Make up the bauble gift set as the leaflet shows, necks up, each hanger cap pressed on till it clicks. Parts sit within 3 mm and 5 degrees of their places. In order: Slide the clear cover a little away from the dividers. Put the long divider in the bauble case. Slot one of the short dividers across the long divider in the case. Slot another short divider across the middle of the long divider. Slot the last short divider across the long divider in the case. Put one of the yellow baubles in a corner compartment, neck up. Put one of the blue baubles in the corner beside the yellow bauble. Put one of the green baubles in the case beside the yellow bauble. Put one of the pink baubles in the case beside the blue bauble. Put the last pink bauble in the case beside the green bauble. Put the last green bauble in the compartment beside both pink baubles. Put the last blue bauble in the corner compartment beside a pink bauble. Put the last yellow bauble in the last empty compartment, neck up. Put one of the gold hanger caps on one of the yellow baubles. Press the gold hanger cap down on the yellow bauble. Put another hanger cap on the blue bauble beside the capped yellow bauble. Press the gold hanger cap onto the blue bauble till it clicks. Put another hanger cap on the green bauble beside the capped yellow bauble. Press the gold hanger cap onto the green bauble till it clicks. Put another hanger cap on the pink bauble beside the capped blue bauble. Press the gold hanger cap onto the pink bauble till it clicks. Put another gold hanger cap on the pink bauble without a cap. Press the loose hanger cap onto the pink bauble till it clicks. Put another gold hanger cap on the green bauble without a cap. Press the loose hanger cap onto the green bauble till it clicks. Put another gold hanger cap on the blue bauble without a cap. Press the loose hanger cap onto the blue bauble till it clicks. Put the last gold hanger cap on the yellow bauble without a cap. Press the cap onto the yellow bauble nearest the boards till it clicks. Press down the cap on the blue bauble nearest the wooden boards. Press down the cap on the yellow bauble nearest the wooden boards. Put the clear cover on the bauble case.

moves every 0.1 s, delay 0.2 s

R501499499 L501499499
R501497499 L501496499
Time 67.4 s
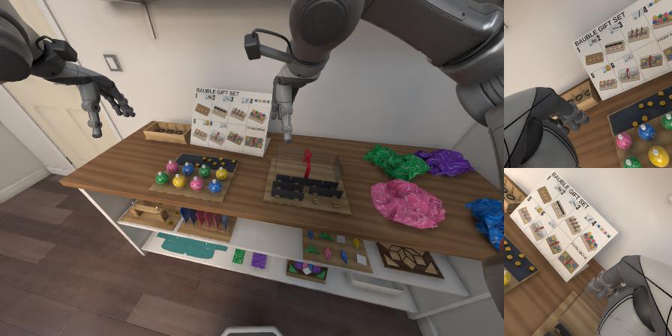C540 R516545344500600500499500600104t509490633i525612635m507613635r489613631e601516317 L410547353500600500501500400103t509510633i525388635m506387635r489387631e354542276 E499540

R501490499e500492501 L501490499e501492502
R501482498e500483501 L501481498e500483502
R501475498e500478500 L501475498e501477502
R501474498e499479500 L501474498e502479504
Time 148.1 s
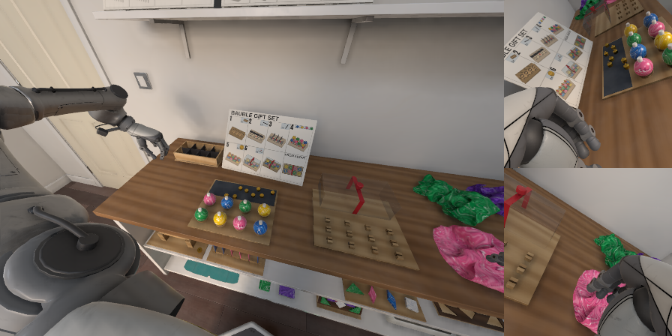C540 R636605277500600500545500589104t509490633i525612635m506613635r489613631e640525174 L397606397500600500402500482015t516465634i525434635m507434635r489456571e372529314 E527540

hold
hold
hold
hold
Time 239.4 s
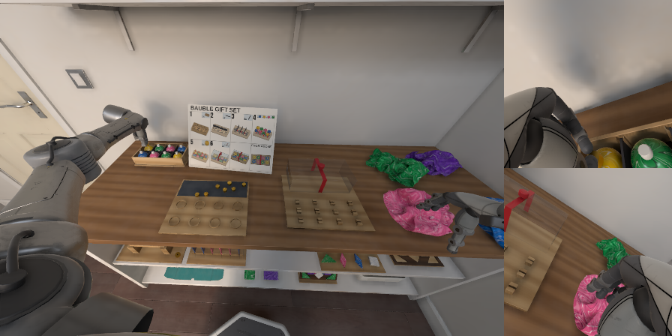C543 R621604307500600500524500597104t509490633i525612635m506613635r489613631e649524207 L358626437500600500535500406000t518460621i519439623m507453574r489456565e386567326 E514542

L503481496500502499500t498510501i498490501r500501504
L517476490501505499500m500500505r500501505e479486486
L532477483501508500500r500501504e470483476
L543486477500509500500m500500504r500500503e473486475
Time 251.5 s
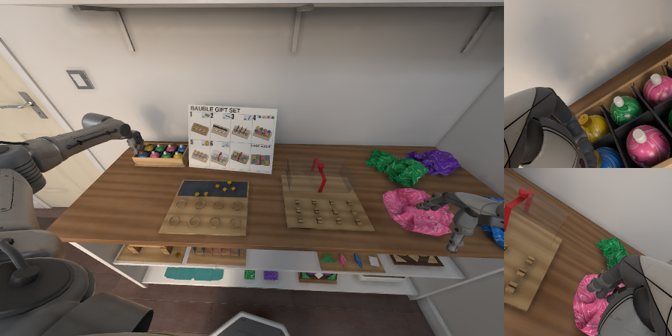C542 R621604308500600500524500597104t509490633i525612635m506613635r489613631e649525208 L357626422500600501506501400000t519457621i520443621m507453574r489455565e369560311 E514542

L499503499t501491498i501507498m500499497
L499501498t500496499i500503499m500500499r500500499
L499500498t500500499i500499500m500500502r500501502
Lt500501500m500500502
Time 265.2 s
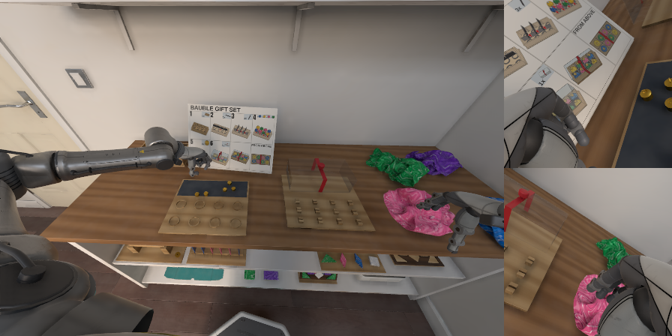C543 R622603308500600500524500597104t509490633i525612635m506613635r489613631e649524207 L446629385500600501430500428015t516471622i517427624m507453580r489457571e365559305 E514542

L546508489500514499500
L536505491500511500500
L524503493500507500500
L511502496
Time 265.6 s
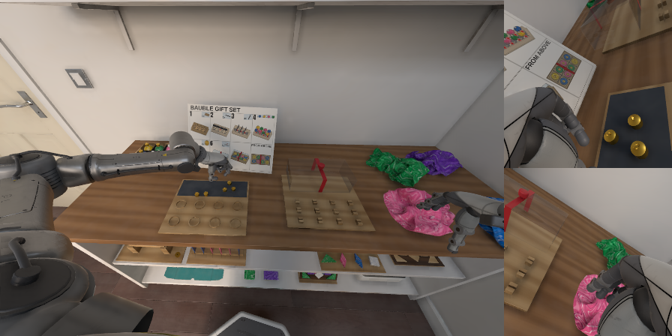C543 R621603308500600500524500597104t509490633i525612635m506613635r489613631e649524207 L466633380500600501416500445015t516471622i517427624m507453580r489457571e373568314 E514542

L502500498500501499500
L499499499
hold
hold
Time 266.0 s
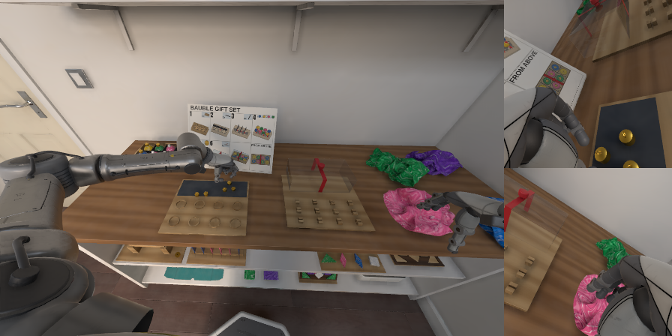C543 R621603307500600500524500597104t509490633i525612635m506613635r489613631e649524207 L471634379500600501414501449015t516471622i517427624m507453580r489457571e377570317 E514542

hold
hold
L499500499
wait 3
L503504498499500500500
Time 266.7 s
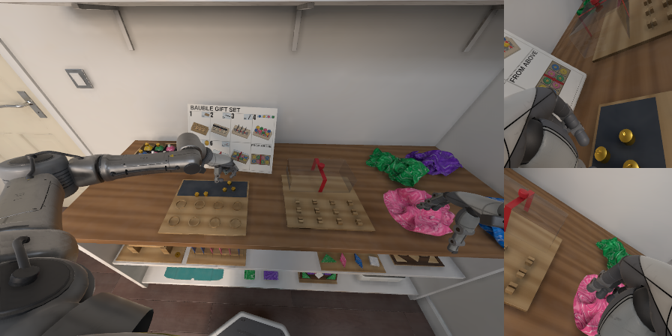C543 R621603308500600500524500597104t509490633i525612635m506613635r489613631e649524207 L471634379500600501414501449015t516471622i517427624m507453580r489457571e376570317 E514542

L507510497t500498500i500502500
L505514497t501495500i501505500
L501514498i501505500
L500508499t501495500i501505500
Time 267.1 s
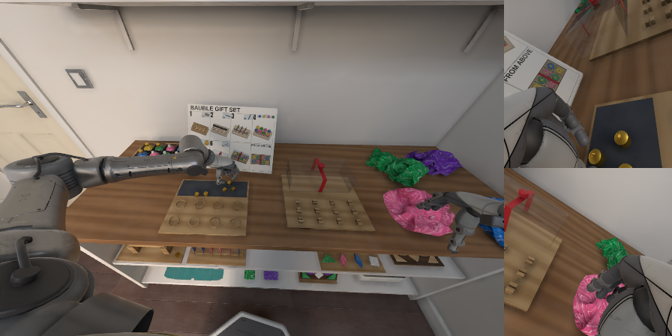C543 R621603308500600500524500597104t509490633i525612635m506613635r489613631e649524207 L473637378500600500414500449014t516471622i518428624m507453580r489457571e378572318 E514542

Lt501495500i501505500
L499500499t501495500i500505500
Lt500499500i500501500
L499499499t500497499i500503498r500500499
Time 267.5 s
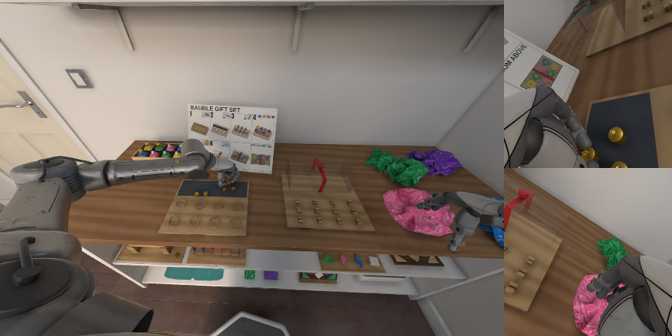C543 R621603308500600500524500597104t509490633i525612635m506613635r489613631e649524207 L473640378500600500414500449005t517465622i519434624m507453580r489457571e378574318 E514542

L499493499t500494498i501506497m500500497r500500497
L497484500t500492497i501508496
L488476504500497500500t500493497i501507497m500500496r500500497
L476472509500494500500t500492497i501507497m500500497r500500497
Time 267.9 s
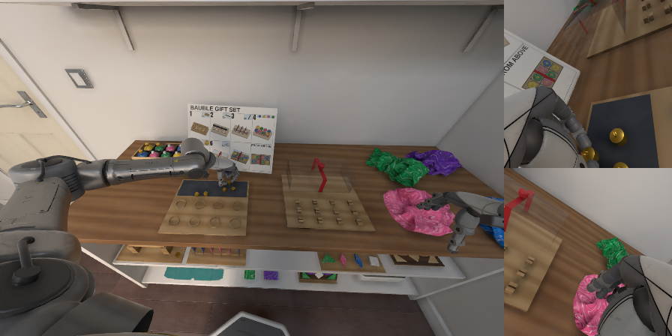C543 R621603308500600500524500597104t509490633i525612635m506613635r489613631e649524207 L473638378500600500414500449004t517464622i519435623m507453578r489457569e378574318 E514542

L464476515500493500500t500492498m500500497r500500497e486473491
L456484518500494500500t500493498m500500497r500500497
L451490520500494500500t500493498m500500497r500499497
L451493520500494500500
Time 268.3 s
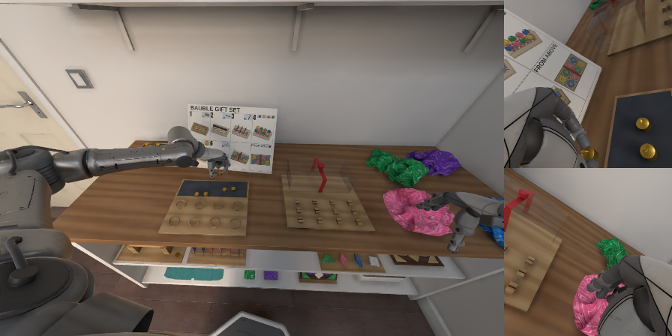C543 R621604308500600500524500597104t509490633i525612635m506613635r489613631e649525207 L461628383500600500418500442003t517464622i519435623m507453574r489456566e373565315 E514542

L451494520500494500500t500493498m500500497r500499497
L451495519500493501500
L451494519500493501500t500493498m500500497r500499498
L452494519500494500500t500493498m500499498
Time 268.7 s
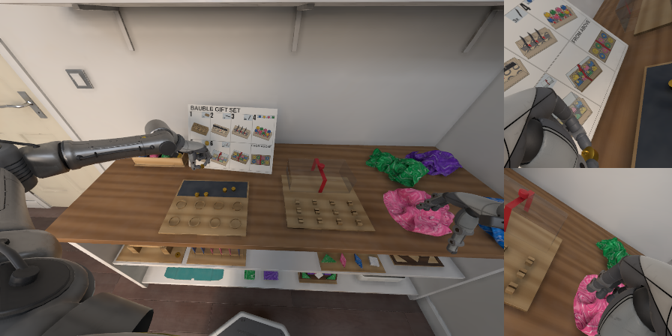C543 R622604308500600500524500597104t509490633i525612635m506613635r489613631e649524207 L440626392501600500424500435003t517464622i519435623m507453571r489455562e368558309 E514542

L451494520500494500500t500493498r500498499
L451495520500494501500t500493498
L451495520500494501500t500493498
L451495519500494501500t500493498
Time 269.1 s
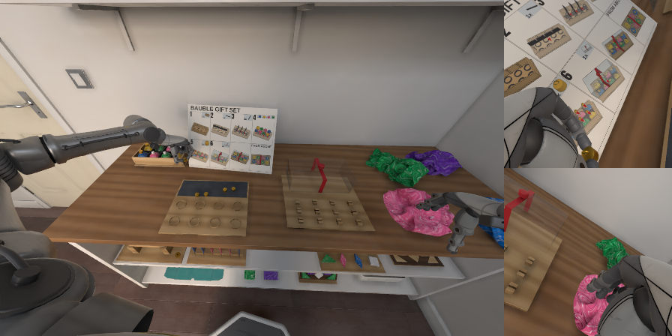C543 R622604308500600500524500597104t509490633i525612635m506613635r489613631e649524207 L419623401501600499430500428004t517464622i519435623m507452568r489454561e365554306 E514542

L452494519501493501500t500493498e504501507
L452494519501493501500t500493498e506500509
L452494519500494501500t500493498
L452495519500494501500t500493498
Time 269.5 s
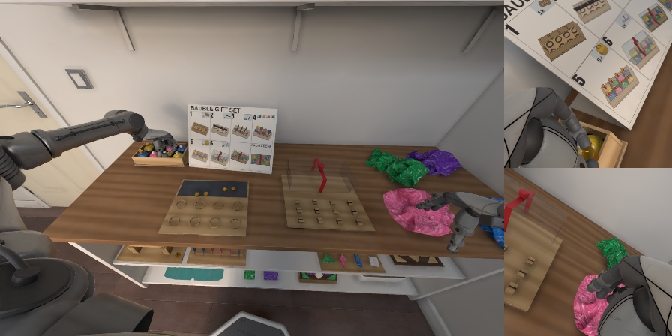C543 R622604308500600500524500597104t509490633i525612635m506613635r489613631e649524207 L398621410501600500437500422004t517464622i519435623m507452568r489453560e366554306 E514542

L454498519500494501500t500493498
L458500517501494501500t500493498
L470503512501495501500t500493498
L481506506500496501500t500493498
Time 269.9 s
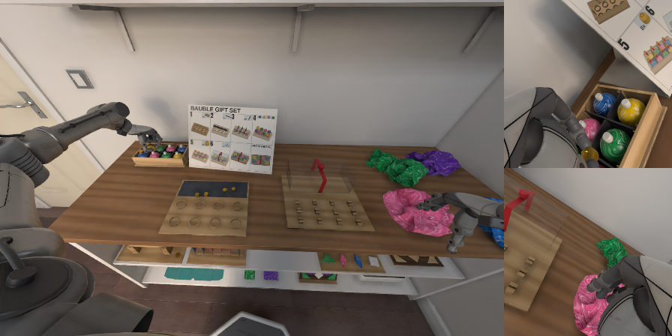C543 R622604308500600500524500597104t509490633i525612635m506613635r489613631e650525207 L377621418501600499444500417004t517464622i519435623m507452568r489453560e370558312 E514542

L492504503t500493498
Lt500493498
Lt499493498
Lt499493498
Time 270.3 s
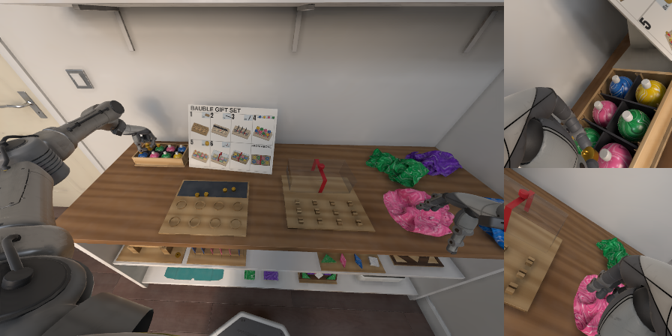C543 R622604307500600500524500597104t509490633i525612635m506613635r489613631e650525207 L370623421501600499448500415004t517464622i519435623m507452568r489453560e375561318 E514542

Lt499493498
Lt499492498
L501498498t499492498
Lt499492498
L501498499t499493497
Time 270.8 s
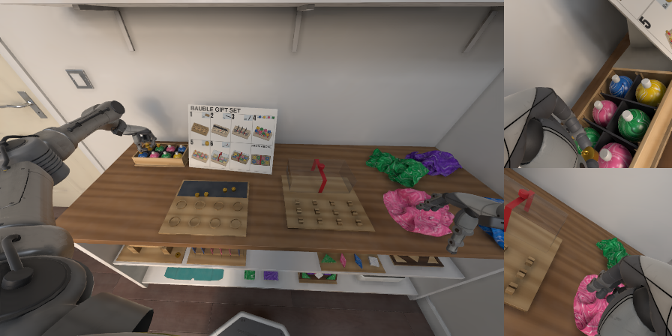C543 R622604307500600500524500597104t509490633i525612635m506613635r489613631e650525207 L370623421500600499448500415004t517464622i519435623m507452568r489453560e375561318 E514542

Lt499493497
Lt499493497
Lt499493498
L503501498t499493498
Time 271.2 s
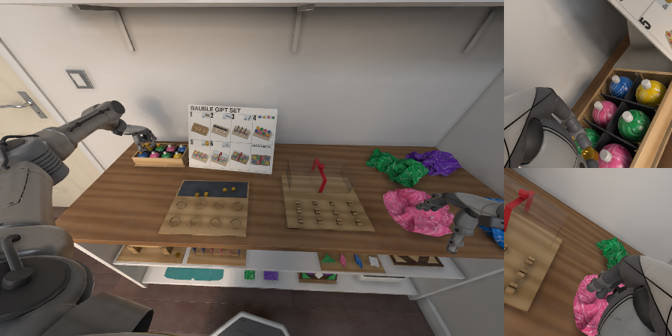C543 R622604307500600500524500597104t509490633i525612635m506613635r489613631e650525207 L370623421500600499448500415004t517464622i519435623m507452568r489453560e375561317 E514542

L508504497501499500500t499493498
L509507497t499493498
L505507498501500500500t499493498
L501507499t499493498
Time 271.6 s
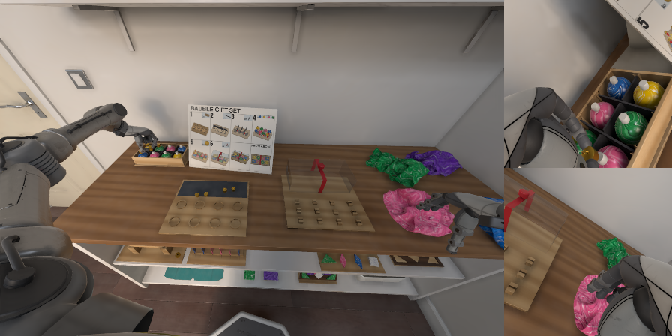C543 R622604307500600500524500597104t509490633i525612635m506613635r489613631e649525207 L372624421500600500449500414004t517464622i519435623m507452568r489453560e374561316 E514542

L500507499t499492498
L501505499t500496499i501504499
L501502499t500500499i500501500
L500500499t500501500i500499500
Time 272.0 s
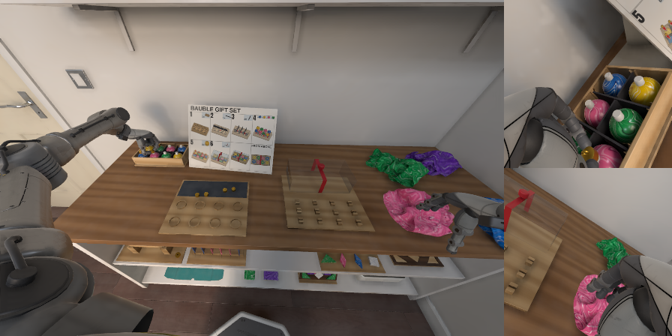C543 R622604307500600500524500597104t509490633i525612635m506613635r489613631e650525207 L373628421500600500449501414004t517464622i519435623m507452568r489453560e374563316 E514542

Lt500501500
Lt500501500i500499499
Lt500501500i500499500
Lt500502500i500498500
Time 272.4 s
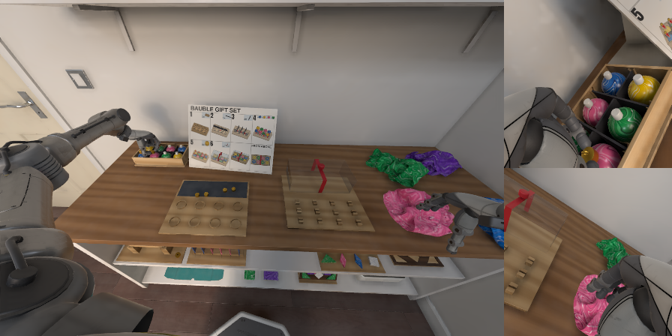C543 R622604307500600500524500597104t509490633i525612635m506613635r489613631e649525207 L373629421500600501449501414006t517465622i518433623m507452568r489453560e374563316 E514542

Lt500501500
Lm500501503r500501503
Lm500501506r500502506
L501496499t500501500m500500506r500503507
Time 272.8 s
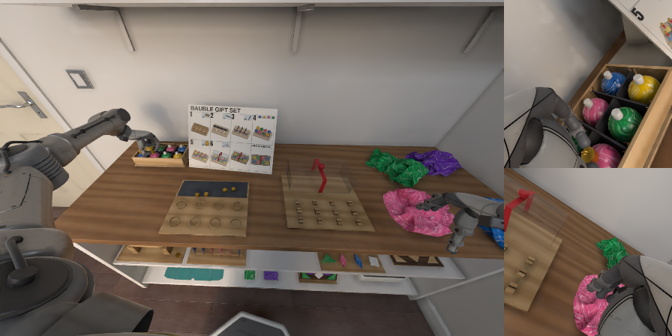C543 R622604307500600500524500597104t509490633i525612635m506613635r489613631e650525207 L373629421500600501449501414009t517467622i518431623m507452569r489453561e374563316 E514542

L501492499499500500500t500499500i500501500m499500509r500502508
L501491499t501496500i500504500
L501492499
Lt501496500i500504500m500500502
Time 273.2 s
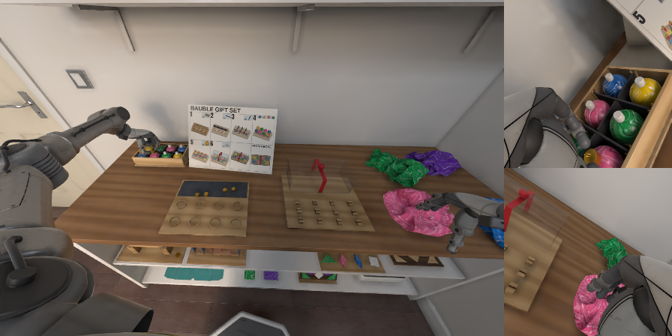C543 R622604307500600500524500597104t509490633i525612635m506613635r489613631e650525207 L373627421500600500449500414008t517467622i518432623m507453577r489456569e374563316 E514542

Lt501496500i501505500
Lt501496500
Lt501496500i501505500
L500500499t501496500i500505500
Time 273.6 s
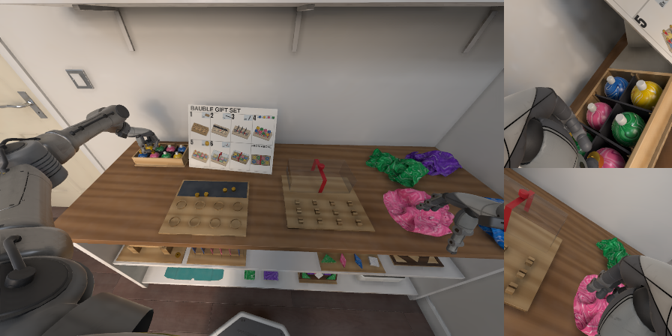C543 R622604307500600500524500597104t509490633i525612635m506613635r489613631e650525207 L373626421500600500449500414001t518462622i519437624m507453580r489456571e374562316 E514542

L500502499t501496500i500505500
L501503499t500499500i500505500
L500506498t500497499i500503498m500500499
L499508498t500496498i501504497m500500497r500500498
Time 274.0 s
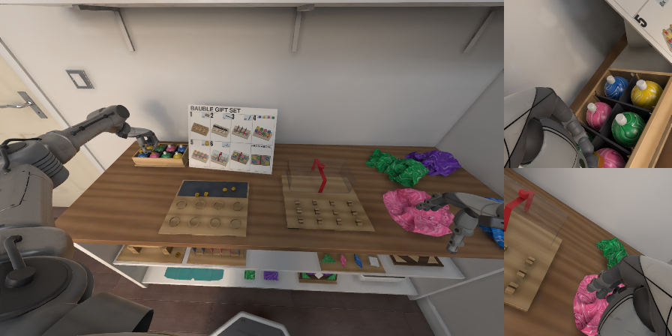C543 R622604308500600500524500597104t509490633i525612635m506613635r489613631e649525208 L373626421500600500449500414000t518458622i519441624m507453580r489456571e375562317 E514542

L499509498r500500497
L499509498t500496499m500500497r500500497
Lt500497500m500500497r500500497
hold
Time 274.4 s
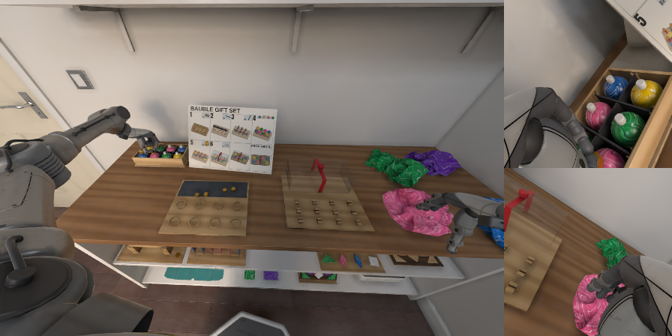C543 R621604308500600500524500597104t509490633i525612635m506613635r489613631e649525208 L373627422500600500449500414000t518458621i520441623m507453578r489456569e375563317 E514542

hold
L500504498
L500501498i500503499
L499500498t500499500i500501500
L499500498t500501500i500499500
Lt500502500i500498501
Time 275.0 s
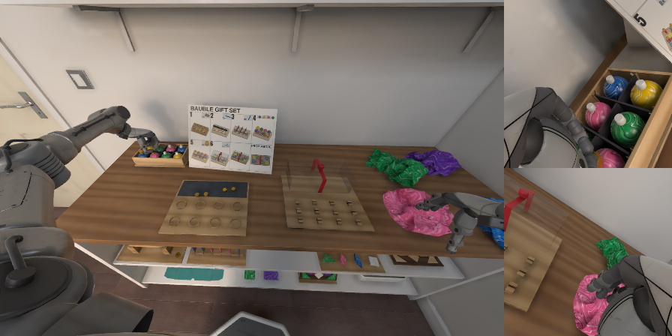C543 R622604308500600500524500597104t509490633i525612635m506613635r489613631e649525208 L373626422500600500449500414000t518457621i520442623m507453575r489456566e375563317 E514542

L500499498t500502500i500497501
Lt500502500
L500497499t499504500i499495501
L500490499t499507500i498490500m500500502r500500502e501493501
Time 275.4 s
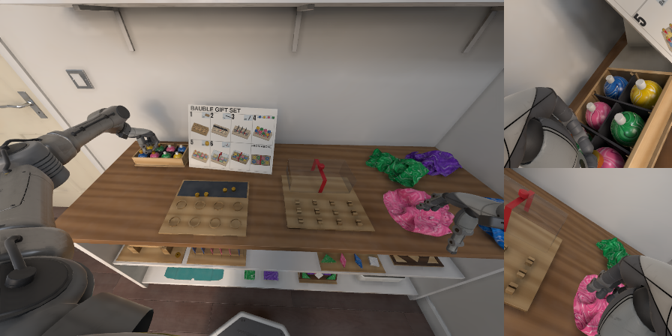C543 R622604308500600500524500597104t509490633i525612635m506613635r489613631e649525208 L373626421500600500449500414000t518459621i520441622m507453575r489456566e375563317 E514542

L503482497t498511500i498487500r500500503e497488499
L516477491t499509501i499491500m500501503r500500504
L530478484500501500500m500500502
L541487478500502500500m500500503
